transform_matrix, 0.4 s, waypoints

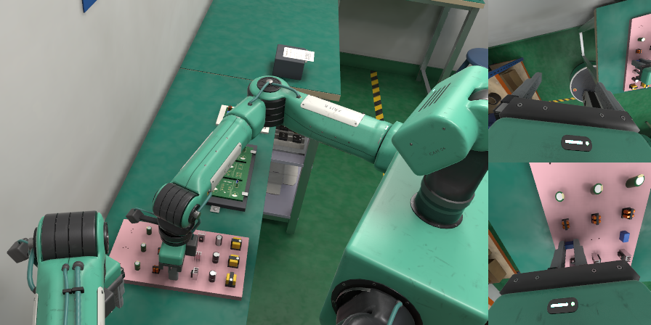R 477 101 30, 1 -1 -100, 41 -91 1, 17. L 439 376 223, 0 0 -100, 0 -100 0, 110. Camera 109 632 915, 31 -69 -65, -86 -49 11
right matrix: 0.911 0.412 0.006 0.477 0.412 -0.911 -0.005 0.101 0.003 0.007 -1.000 0.030; gripper: 0.017
left matrix: 1.000 0.001 -0.002 0.439 0.001 -1.000 -0.001 0.376 -0.002 0.001 -1.000 0.223; gripper: 0.110

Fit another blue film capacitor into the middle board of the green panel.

right matrix: 0.911 0.412 0.007 0.478 0.412 -0.911 -0.005 0.099 0.004 0.007 -1.000 0.066; gripper: 0.000
left matrix: 1.000 0.001 -0.001 0.439 0.001 -1.000 0.000 0.376 -0.001 0.000 -1.000 0.223
